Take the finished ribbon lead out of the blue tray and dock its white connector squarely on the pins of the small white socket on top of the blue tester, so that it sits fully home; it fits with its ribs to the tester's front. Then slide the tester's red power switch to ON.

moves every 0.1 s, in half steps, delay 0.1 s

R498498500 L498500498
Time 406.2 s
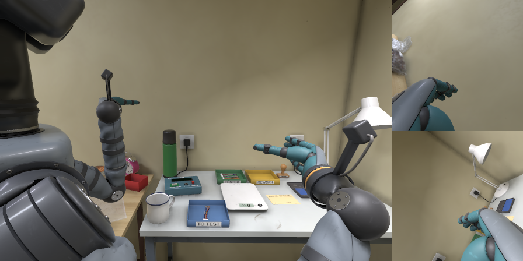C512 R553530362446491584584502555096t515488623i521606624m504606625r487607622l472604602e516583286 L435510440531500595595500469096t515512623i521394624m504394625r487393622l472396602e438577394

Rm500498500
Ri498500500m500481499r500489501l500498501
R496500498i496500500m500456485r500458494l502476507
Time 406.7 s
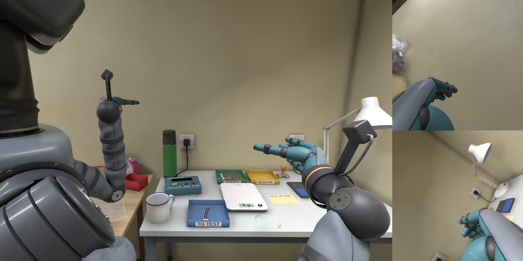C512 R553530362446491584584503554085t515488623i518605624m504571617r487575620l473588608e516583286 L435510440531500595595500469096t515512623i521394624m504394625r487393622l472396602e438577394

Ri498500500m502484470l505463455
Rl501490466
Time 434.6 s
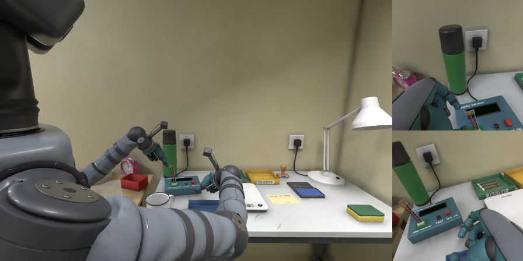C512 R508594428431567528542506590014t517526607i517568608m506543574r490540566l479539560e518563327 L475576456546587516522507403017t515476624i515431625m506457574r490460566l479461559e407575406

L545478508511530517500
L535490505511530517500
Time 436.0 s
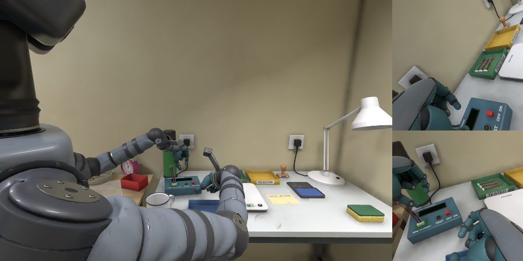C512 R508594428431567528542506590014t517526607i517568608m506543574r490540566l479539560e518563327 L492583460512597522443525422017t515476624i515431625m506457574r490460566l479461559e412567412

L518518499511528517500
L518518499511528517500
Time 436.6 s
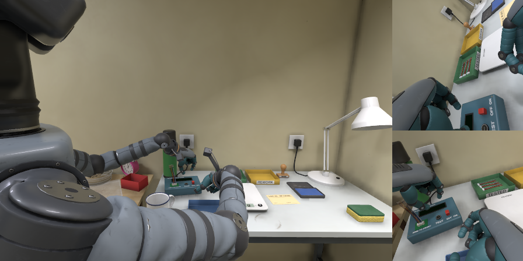C512 R508594428431567528542506590014t517526607i517568608m506543574r490540566l479539560e518563327 L497590461499594534416518448017t515476624i515431625m506457574r490460566l479461559e415564413

L516518499512528519500
L516520497512528519500
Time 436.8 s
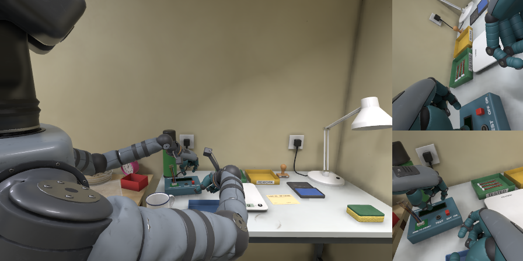C512 R508594428431567528542506590014t517526607i517568608m506543574r490540566l479539560e518563327 L499592462496592538410513458017t515476624i515431625m506457574r490460566l479461559e417563413

L516518497511526517500
L514516499509524515500
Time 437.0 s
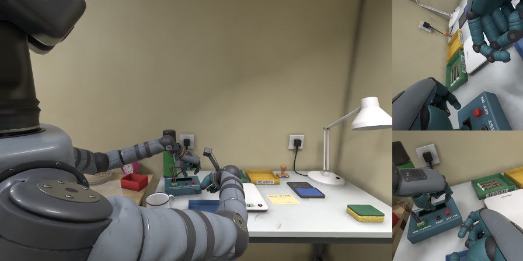C512 R508594428431567528542506590014t517526607i517568608m506543574r490540566l479539560e518563327 L501594462494590543405508469017t515476624i515431625m506457574r490460566l479461559e419563413

L510510499507518511500
L504506498505510508500
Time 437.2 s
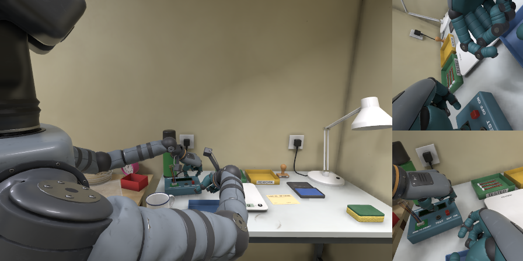C512 R508594428431567528542506590014t517526607i517568608m506543574r490540566l479539560e518563327 L503596462492588547402502480017t515476624i515431625m506457574r490460566l479461559e421562413

L502502496
L500500496502502500500
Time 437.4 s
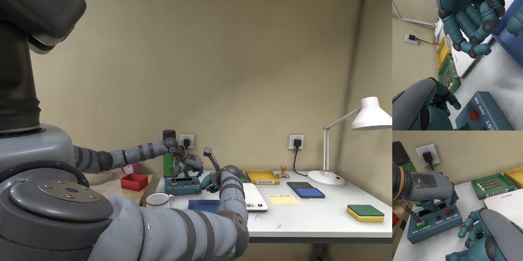C512 R508594428431567528542506590014t517526607i517568608m506543574r490540566l479539560e518563327 L503597462491587549401500483017t515476624i515431625m506457574r490460566l479461559e421561413

hold
hold
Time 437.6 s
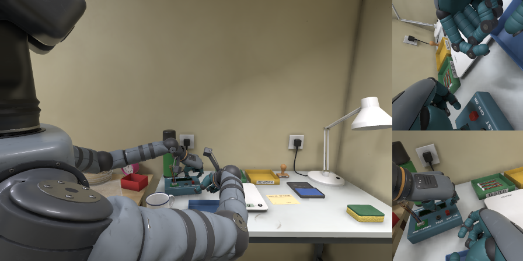C512 R508594428431567528542506590014t517526607i517568608m506543574r490540566l479539560e518563327 L503597462492587549401500483017t515476624i515431625m506457574r490460566l479461559e421562413

L500504498t500498500i500503500
L500510496t500496500i500505500
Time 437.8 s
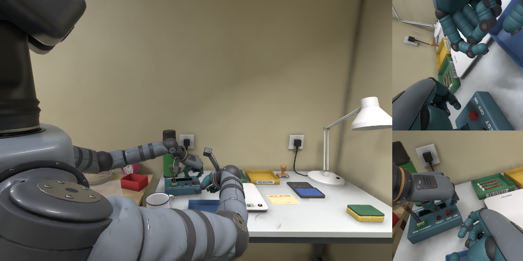C512 R508594428431567528542506590014t517526607i517568608m506543574r490540566l479539560e518563327 L503597462492587549401500483017t515476624i515431625m506457574r490460566l479461559e421562413

L500518496t500496500
L500524496t500498500i500503499
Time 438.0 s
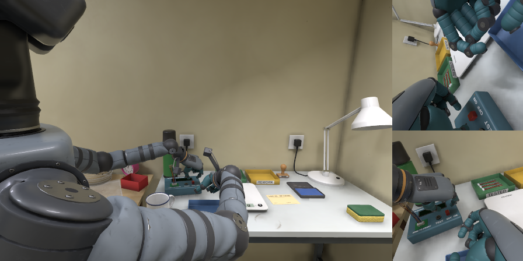C512 R508594428431567528542506590014t517526607i517568608m506543574r490540566l479539560e518563327 L503599462492587549401500483013t515473624i515434626m506457574r490460566l479461559e421563413

L500522496t501491498i501510497m500500498r500500498l500500499
L500514496t500501500i500501500m500499500r499500500l501500500
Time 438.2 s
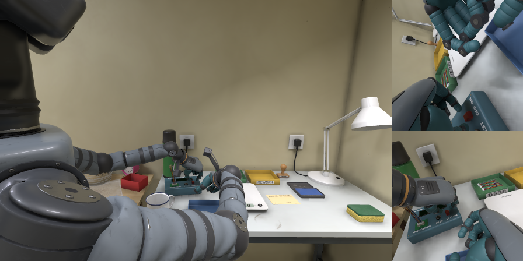C512 R508594428431567528542506590014t517526607i517568608m506543574r490540566l479539560e518563327 L503602462492587549401500483010t515472624i516436625m506457574r490460566l479461559e421564412

Lt500496499i500504499m500500499r500500499l500500499
L500500496t499503501i499495501m500500501r500500501l500500501
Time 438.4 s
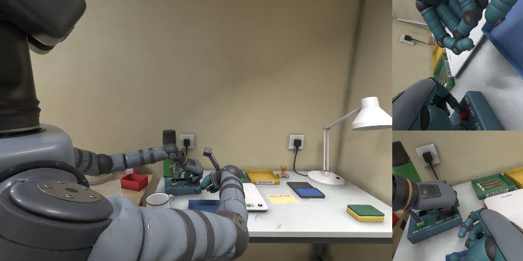C512 R508594428431567528542506590014t517526607i517568608m506543574r490540566l479539560e518563327 L503603462492587549401500483006t515469623i516439624m506456573r490460565l479461559e421564412

Li499496501
hold
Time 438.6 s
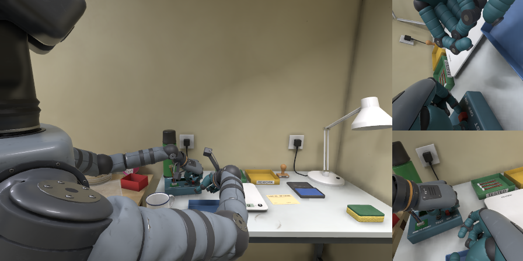C512 R508594428431567528542506590014t517526607i517568608m506543574r490540566l479539560e518563327 L503603462492587549401500483007t515469624i516438624m507457574r490460565l478461559e421564412

Lt500498501i500500501
Lt500495500i500504500
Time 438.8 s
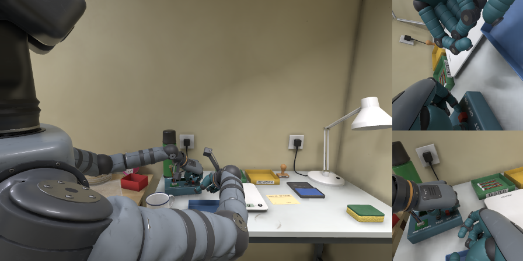C512 R508594428431567528542506590014t517526607i517568608m506543574r490540566l479539560e518563327 L503603462492587549401500483009t515470624i515436625m507457574r490460566l478461560e421564412

Li500505500
Lt501494500i501506500
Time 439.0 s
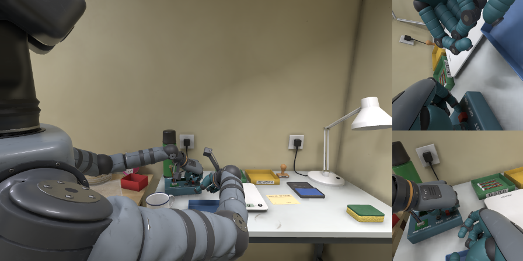C512 R508594428431567528542506590014t517526607i517568608m506543574r490540566l479539560e518563327 L503603462492587549401500483007t515469625i515437626m507457574r490460566l478461560e421564412

Lt501500500i501505500
Li501506500
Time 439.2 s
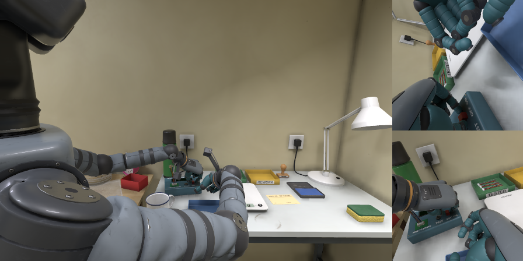C512 R508594428431567528542506590014t517526607i517568608m506543574r490540566l479539560e518563327 L503603462492587549401500483003t515466625i516441626m507457574r490460566l478461560e421564412

L500500498t500497499i500503499
L500500498500500502500t501484495i502513495m500500499r500500499l501500498
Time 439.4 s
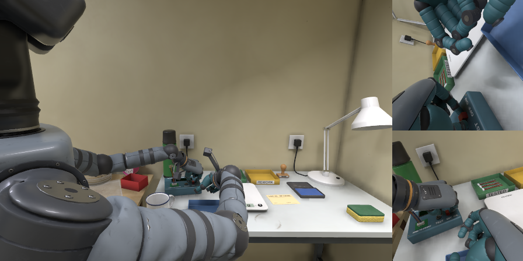C512 R508594428431567528542506590014t517526607i517568608m506543574r490540566l479539560e518563327 L503603462492587549401500483003t515467625i516442626m507457574r490460566l478461560e421564412

Lt503471489i505524488m500500497r500500497
Lt504465484i506531483l501500497
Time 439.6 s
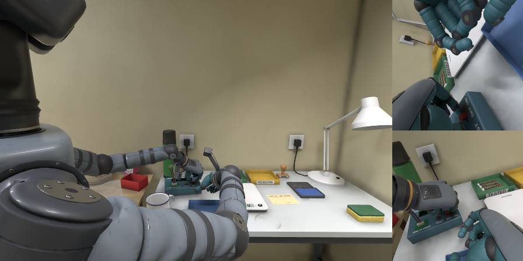C512 R508594428431567528542506590014t517526607i517568608m506543574r490540566l479539560e518563327 L503603462491587549401500483001t515466624i516444625m507456573r490460565l479461559e422564412

L500500496t504469486i506528486m500500497r500500497
L500504496t502477491i504520491m500500497r500500497l501500497
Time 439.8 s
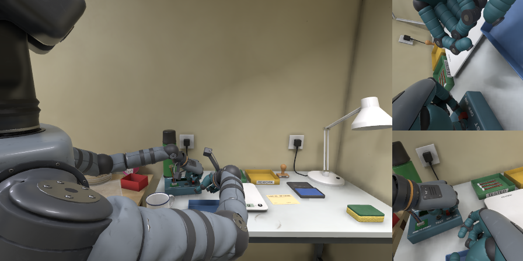C512 R508594428431567528542506590014t517526607i517568608m506543574r490540566l479539560e518563327 L503603462491587549401500483000t515465624i516444625m507456571r490460563l479461557e422564412

L500510496t501482494i503515494m500500497r500500497
L504516498t502479492i504519492m500500497r500500497l500500498
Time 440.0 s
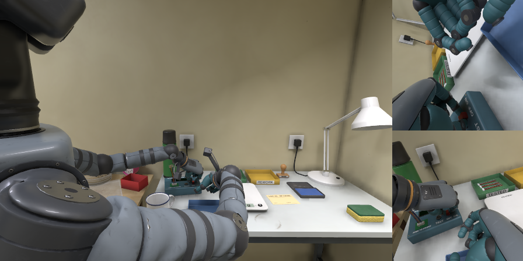C512 R508594428431567528542506590014t517526607i517568608m506543574r490540566l479539560e518563327 L503603462492587549401500483000t515465624i516444625m507456570r490460562l479461556e422564412

L508520499t502475490i504522490m500500497r500500497l500500498
L512520499t503471487i504524488m500500497l500500498
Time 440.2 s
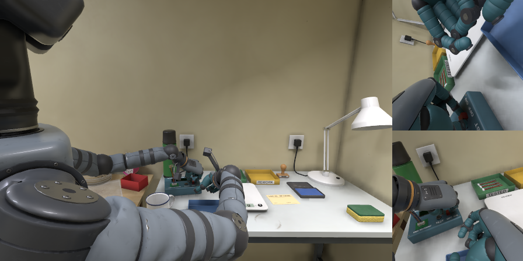C512 R508594428431567528542506590014t517526607i517568608m506543574r490540566l479539560e518562327 L504603463492586550401501483000t516466625i518445625m507456567r490460560l479461554e423564412

L516520499t503467485i504526485m500500497r500499498l500499498
L520516500t504464483i505528484m500500497
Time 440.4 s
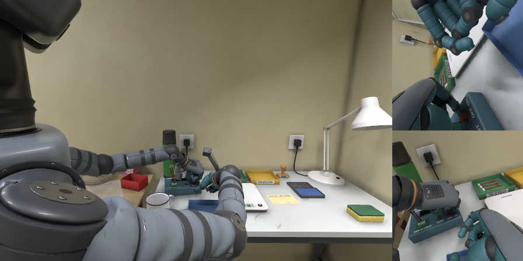C512 R508594428431567528542506590014t517526607i517568608m506543574r490540566l479539560e518562327 L505603463491586550401500483001t514468625i517447624m507456566r491460558l479461553e425563411

L518512501m500499498r499499499l500499499
R498498500 L506506498r499499499l500499499
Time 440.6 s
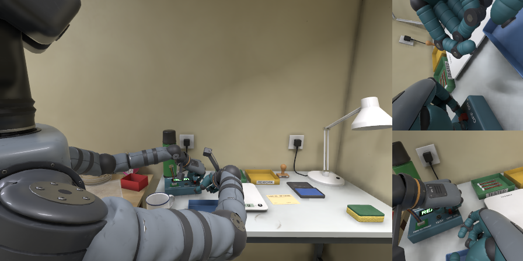C512 R508594428431567528543506590014t517526607i517568608m506543574r490540566l479539560e518562327 L507603463491586550401500483001t514467625i517447624m507456564r491459557l479460552e426563411

R496498498500500498500 L496500496m500499499
L498500496
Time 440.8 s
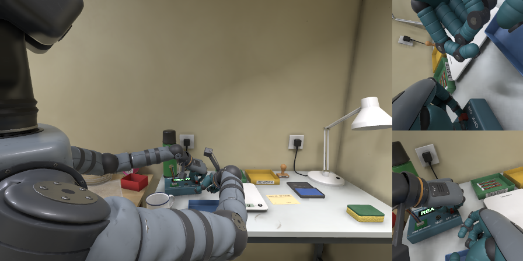C512 R508594428431567528543506590014t517526607i517568608m506543574r490540566l479539560e518562327 L508603463491586550401500483001t515467624i517446625m507455563r490459557l478459552e427563411

L498500496t504465484r500498499l500499499
hold
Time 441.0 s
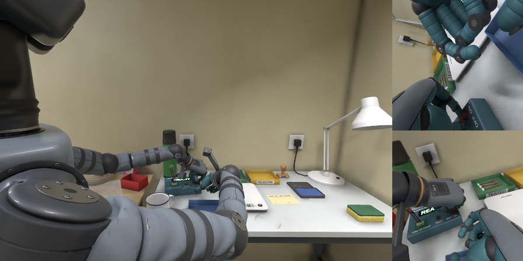C512 R508594429432568528543506590014t517526607i517568608m506543574r490540566l479539560e518562327 L508603463491587549401500483001t515466624i517446625m507455563r490458557l478459551e427563411

hold
Lt502482494i503516493r500501500
R500498496 L500500496t500501500i500501500l500501501
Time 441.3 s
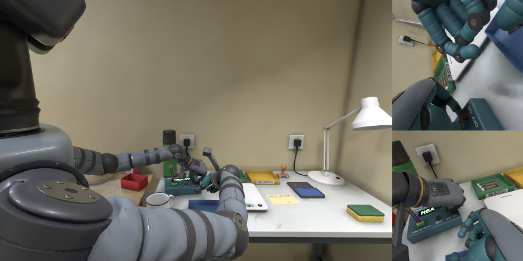C512 R508594428432568528543506590014t517526607i517568608m506543574r490540566l479539560e518562327 L508603463491587549401500483001t515466624i517446625m507455563r490457556l478458551e427563411

Li499499500
Lt499501500i499499500
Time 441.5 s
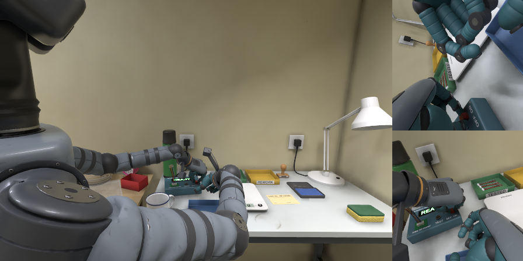C512 R508594428432568528543506590014t517526607i517568608m506543574r490540566l479539560e518562327 L508603463491586549401500483003t516468625i517445625m507455563r490458556l478459551e427563411

L498500496t500501499i500498499
Lt500502500i500497500
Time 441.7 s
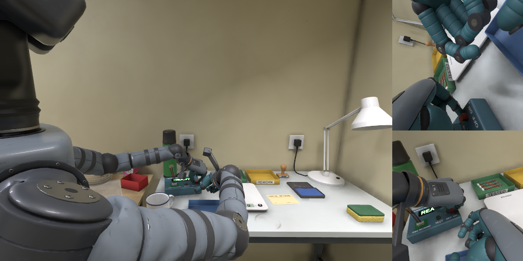C512 R508594428432568528543506590014t517526607i517568608m506543574r490540566l479539560e518562327 L508603463491587549401500483005t515469625i517444625m507455563r490458556l478459551e426563411

Lt500507500i499490500m500501504r500502502l501501502
Lt500511500i498482500r500501506l501503503
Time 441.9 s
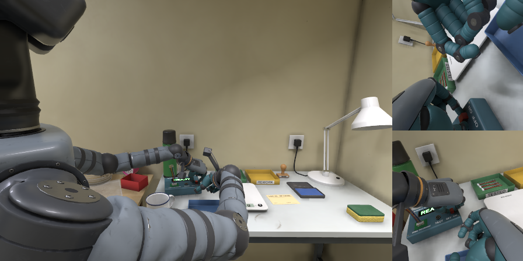C512 R508594428432568528543506590014t517526607i517568608m506543574r490540566l479539560e518562327 L508603463491587549401500483006t515470624i517443625m507455563r490458556l478459551e426563411

Lt500513500i498476499m500501508r500501505l501501505
Lt500510499i499482499
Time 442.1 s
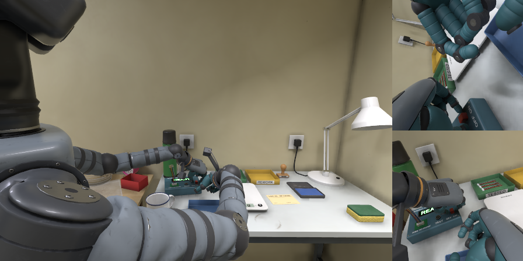C512 R508594428432568528543506590014t517526607i517568608m506543574r490540566l479539560e518562327 L507603463491587549401500483019t515477625i515430625m507456566r490460560l478461554e426563411

Lt500508499i500495500m500500506r500500502l501500503
Li500503501r500500502l500500502
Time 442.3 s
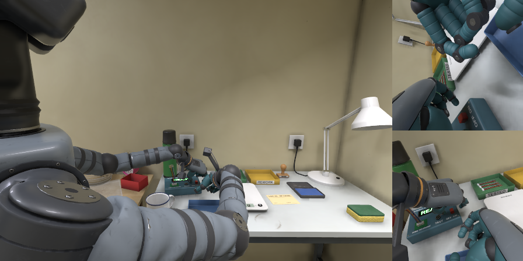C512 R508594428432568528543506590014t517526607i517568608m506543574r490540566l479539560e518562327 L507603463491587549401499483031t515483624i515418624m507456571r490460562l479461556e426563411

Lt500500501i500505501r500500502l500500502
L500494498t500497501m499500501r500500502l500500502
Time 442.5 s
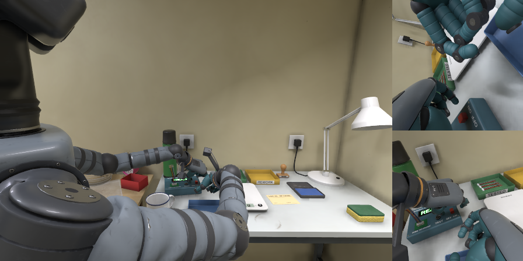C512 R508594428432568528543506590014t517526607i517568608m506543574r490540566l479539560e518562327 L507603463491587549401499483033t515486624i515421625m507456573r490460563l479461558e426563411

L500484496r500500502
L500472494m500500501r500500502
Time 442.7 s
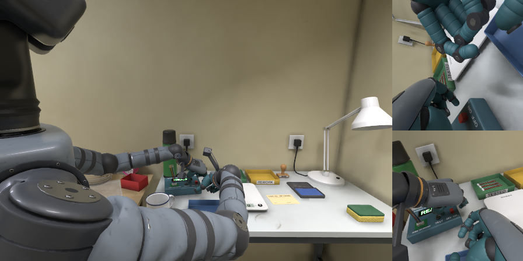C512 R508594428432568528543506590014t517526607i517568608m506543574r490540566l479539560e518562327 L508603463491587549401500483030t515485624i515423625m506456574r490460564l478461559e426563411

L499456488
R498498496 L500438478e499476512
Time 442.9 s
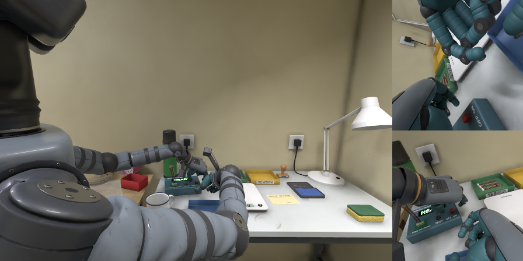C512 R508594428432568528543506590014t517526607i517568608m506543574r490540566l479539560e518562327 L508599462491587549401500483029t515483625i515423625m506456574r490460566l478461559e426561412

L502424470500500498500
L503420466
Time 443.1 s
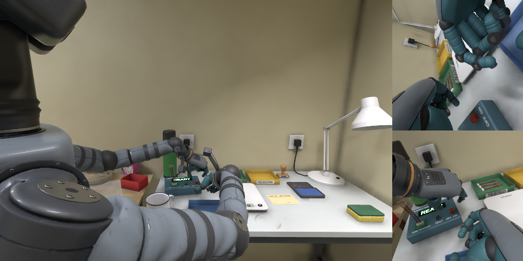C512 R508594428432568528543506590014t517526607i517568608m506543574r490540566l479539560e518563327 L508594461492587549401500483029t515483625i515423625m506456574r490460566l478461559e425560413

L503432468
L502452478
